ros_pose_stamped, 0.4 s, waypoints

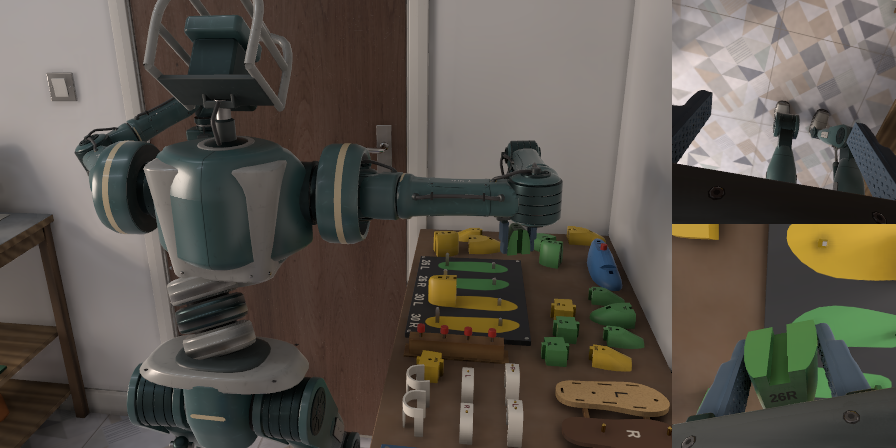R 338 -534 124, 1 0 -100, -32 95 0, 49. L 491 229 228, 0 0 -100, 0 -100 0, 110. Base. Camera -1069 -447 716, 91 21 -36, 21 -98 -4
right_pose: {position: {x: 0.3381, y: -0.5340, z: 0.1238}, orientation: {x: -0.161, y: 0.987, z: -0.002, w: 0.003}}
right_gripper: {position: 0.0489}
left_pose: {position: {x: 0.4906, y: 0.2290, z: 0.2278}, orientation: {x: -1.000, y: 0.000, z: 0.000, w: 0.000}}
left_gripper: {position: 0.1100}
base: {forward: 0.0000, left: 0.0000, turn_left: 0.000}

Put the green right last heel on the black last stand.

right_pose: {position: {x: 0.3526, y: -0.4527, z: 0.1237}, orientation: {x: -0.496, y: 0.869, z: -0.001, w: 0.004}}
right_gripper: {position: 0.0362}
left_pose: {position: {x: 0.4905, y: 0.2290, z: 0.2276}, orientation: {x: -1.000, y: 0.000, z: 0.000, w: 0.000}}
base: {forward: 0.0000, left: 0.0001, turn_left: 0.000}
